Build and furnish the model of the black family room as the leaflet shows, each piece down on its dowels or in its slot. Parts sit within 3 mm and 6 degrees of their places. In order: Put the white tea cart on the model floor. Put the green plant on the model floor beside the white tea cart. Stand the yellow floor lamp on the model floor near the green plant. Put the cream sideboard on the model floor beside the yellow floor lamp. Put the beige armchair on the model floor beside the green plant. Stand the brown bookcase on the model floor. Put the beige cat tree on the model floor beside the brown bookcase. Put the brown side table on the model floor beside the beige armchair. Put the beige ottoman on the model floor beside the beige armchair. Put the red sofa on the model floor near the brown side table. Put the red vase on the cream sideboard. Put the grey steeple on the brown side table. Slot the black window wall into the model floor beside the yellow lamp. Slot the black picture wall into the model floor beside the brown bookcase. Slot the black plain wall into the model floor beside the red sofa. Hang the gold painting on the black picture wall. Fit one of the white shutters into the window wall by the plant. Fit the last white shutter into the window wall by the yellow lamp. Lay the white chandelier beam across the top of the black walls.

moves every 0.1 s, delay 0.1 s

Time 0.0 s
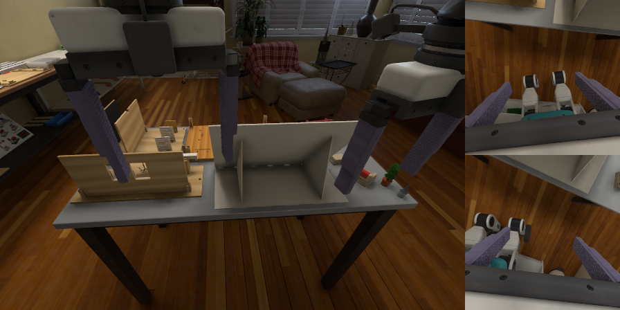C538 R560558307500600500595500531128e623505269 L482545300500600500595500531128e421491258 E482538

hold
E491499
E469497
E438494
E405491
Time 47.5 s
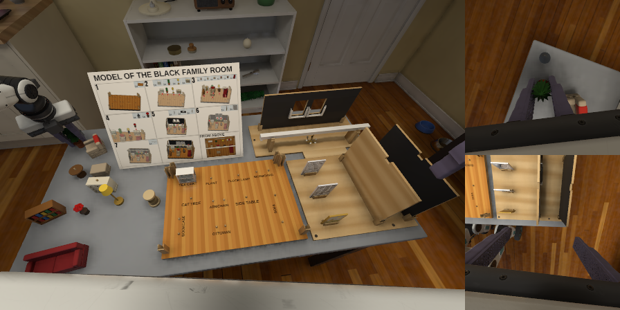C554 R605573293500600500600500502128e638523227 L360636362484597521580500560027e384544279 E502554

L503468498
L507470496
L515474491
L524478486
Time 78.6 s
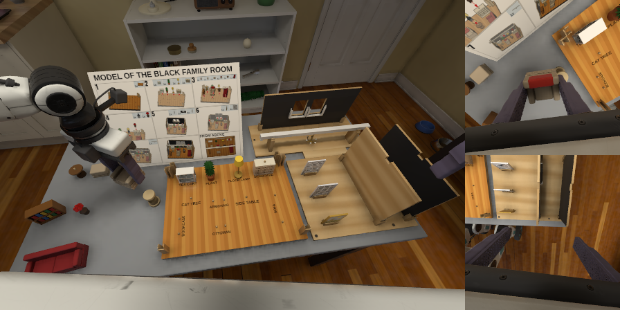C554 R605573293500600500600500502128e638523228 L435616313499600500595501469058e375533268 E502554

L560510488500483499500e533502540
L560510492500484499500e541506540
L560510495500485499500e545509538
L559510496500487499500e548509534
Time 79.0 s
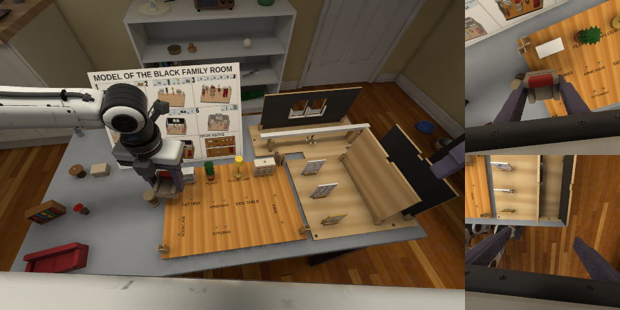C554 R605573293500600500600500502128e638523228 L461620308499600500600501493058e389535285 E502554

L557510496500488499500
L550511496501490499500
L541513497501492499500
L527517498500495499500
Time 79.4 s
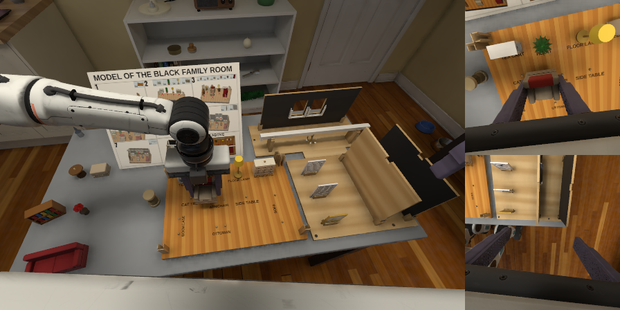C554 R605573293500600500600500502128e638523228 L484625307499600500599501510058e410540298 E502554

L513520499
L504513500
L500504500
hold
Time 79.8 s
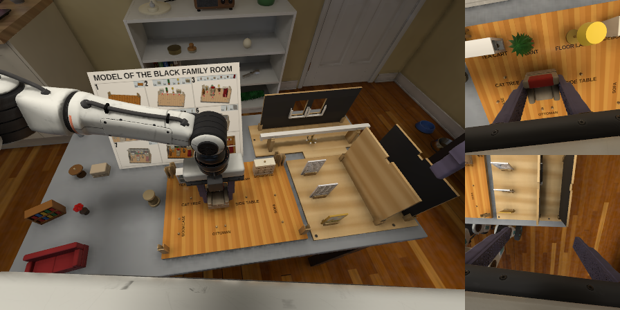C554 R605573293500600500600500503128e638523228 L490631306500600500599500513058e418545300 E502554

L500500500
hold
L500500501501500500500
L500501501502500500500
L500501500502500500500
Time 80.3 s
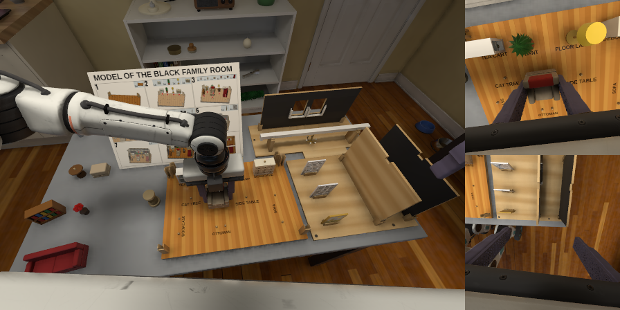C554 R605573293500600500600500502128e638523228 L490632306500600501599500513058e418545300 E502554

L500501500502500500500
L500501501502500500500
L500501501502500500500
L500502500502500500500
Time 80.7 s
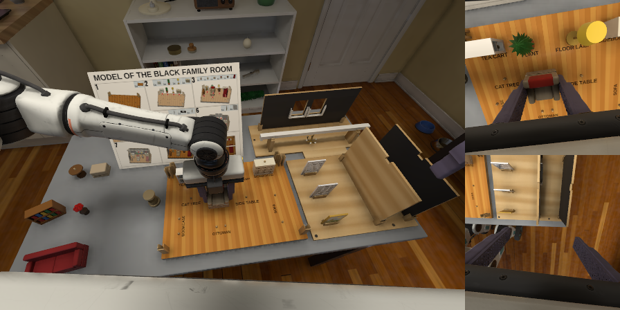C554 R605573293500600500600500502128e638523228 L490632307500600504599500513058e418545300 E502554

L500504500
L501505500e503499501
L500505500
L500503500
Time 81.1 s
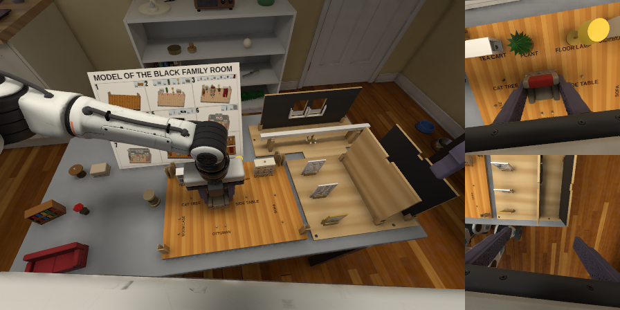C554 R605573293500600500600500502128e638523228 L490634307500600505599500513058e418545301 E502554

hold
hold
L500501500500500500510
L500501500500500500508
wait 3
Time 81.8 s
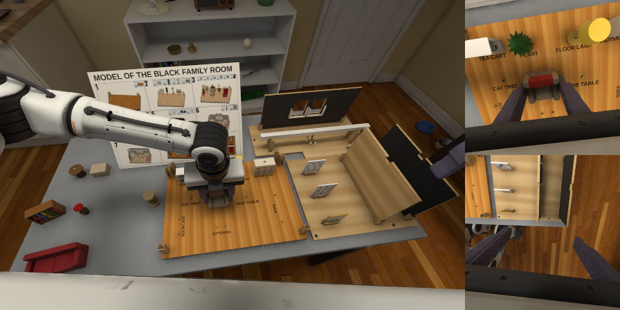C554 R605573293500600500600500502128e638523228 L490634307499600505599500513064e419545301 E502554

hold
L500495500
L500484499
L500474499
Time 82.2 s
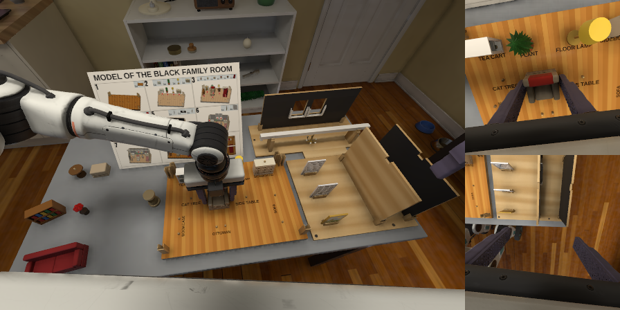C554 R605573293500600500600500502128e638523228 L490634307500600505599500513066e419545301 E502554

L500469499
L500468499
L500468500
L500475501
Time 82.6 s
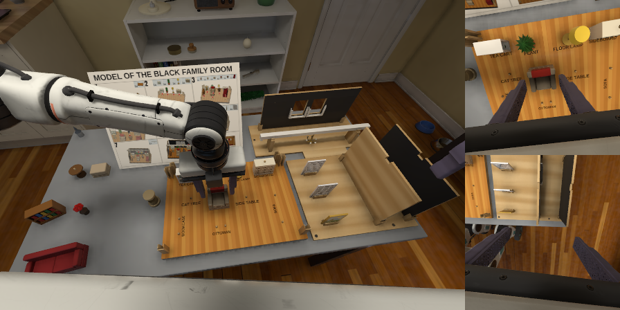C554 R605573293500600500600500502128e638523228 L490621306500600505599500513066e417539301 E502554

L499494501
L500508501e503500501
Re500502500 L500508501e502500501
hold
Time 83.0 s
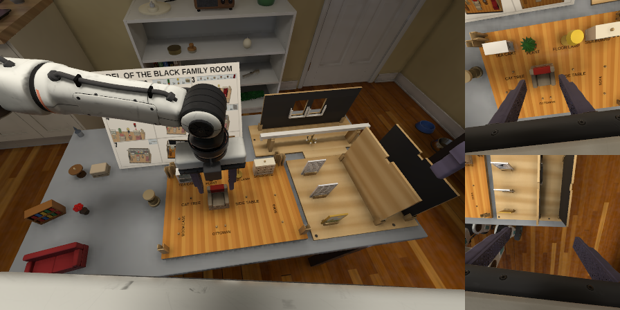C554 R605572293500600500600500502128e638522228 L490616307500600505599500513066e417535301 E502554

hold
hold
B497500500
B488500500
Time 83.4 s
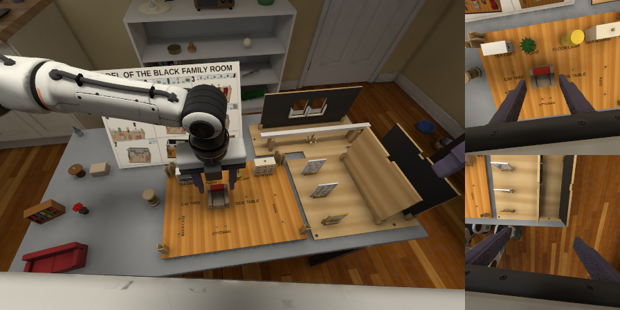C554 R605572293500600500600500502128e638522228 L490616307500600505599500513066e417535301 E502554

B478500500
B476500501
B485500501
hold
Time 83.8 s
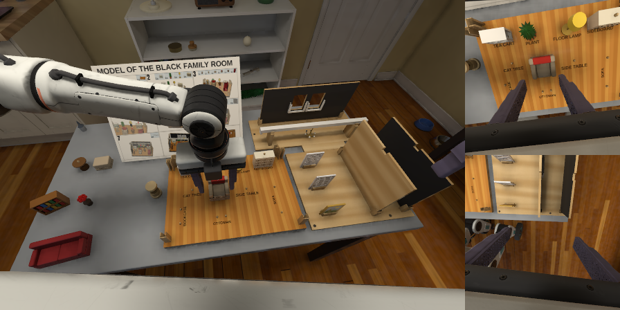C554 R605572293500600500600500503128e638523228 L490616307500600505599500513066e417535301 E502554

hold
hold
hold
hold
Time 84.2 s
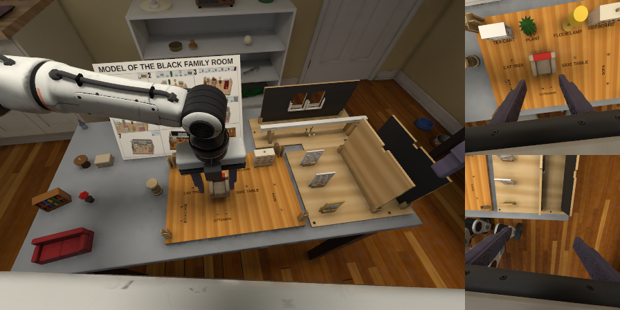C555 R605572293500600500600500502128e638522227 L490617307500600505599500513066e417535301 E502554

hold
L485500500500503500500
L470500500500506500472
L459500500500508500500
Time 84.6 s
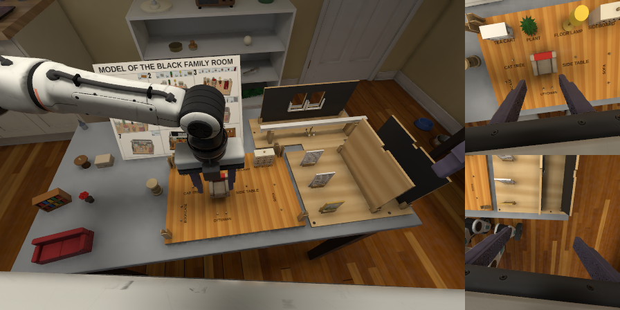C554 R605572293500600500600500502128e638522228 L485616307500600505599500510066e410535298 E502554

L453500499499511500500
L447500499499514500500e451496470
L443501499499515501500e453494464
L441501499499517501500e454497459
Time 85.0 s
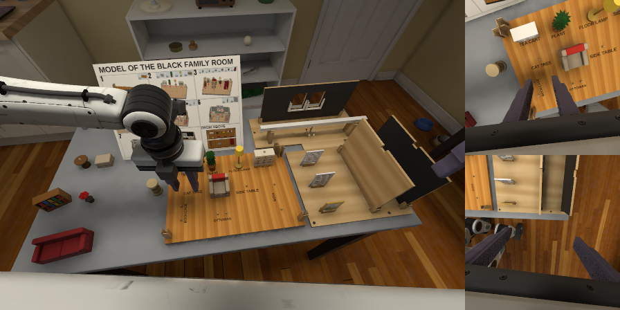C554 R605572293500600500600500502128e638523228 L467617306501600505600499495038e394534289 E502554

L441500499499518501500e458498454
L441500499499519501500e465498454
L441501500499519501500e470500453
L440500500499520501500
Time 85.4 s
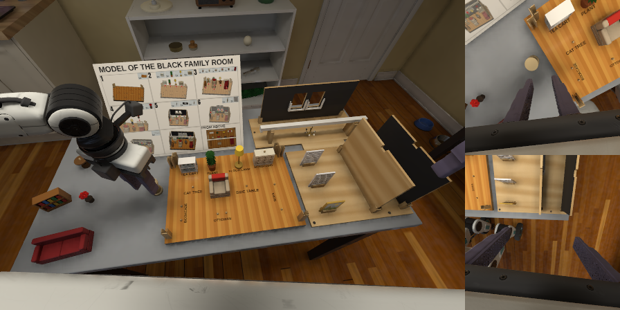C554 R605572293500600500600500502128e638522228 L438616306502600503594499465038e372533263 E502554

L440500499499520502500
L441500500499520502500
L441501500499519502500
L441501500500518501500
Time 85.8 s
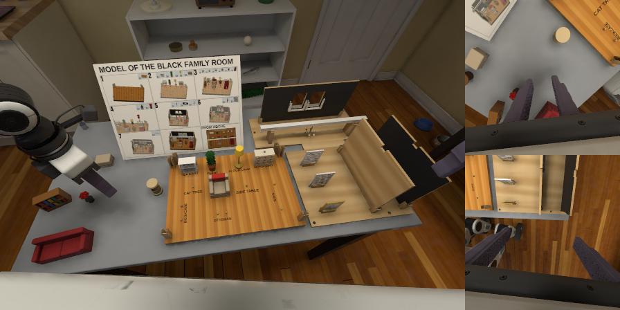C554 R605572293500600500600500502128e638522228 L415617305502600501581499442038e366534249 E502554

L441500500500518501500
L442500499500516502500
L445501499500514502500
L451503500499512501500
